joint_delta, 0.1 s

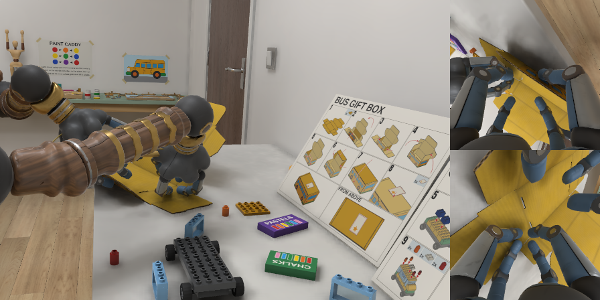R joints 72 37 -84 100 73 -75 -12, 657 -186 29, 20 66 -72, 81 31 50, 23, tips 0 -21 179, 22 0 179, 1 22 179, -21 -1 179. L joints 27 37 -103 121 -6 -94 70, 544 -127 67, 69 -17 -71, -69 16 -71, 77, tips 0 50 179, 47 0 179, 0 -46 179, -47 0 179. Torso joints 322. Base. Camera 191 -1131 371, 53 82 -23, 84 -53 6

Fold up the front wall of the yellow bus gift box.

R493496499483505501491511t500490504i500500500m500500500r469486509 L508493470498482503517497t500501500i495500500m500506500r505500500 T498 B500500500
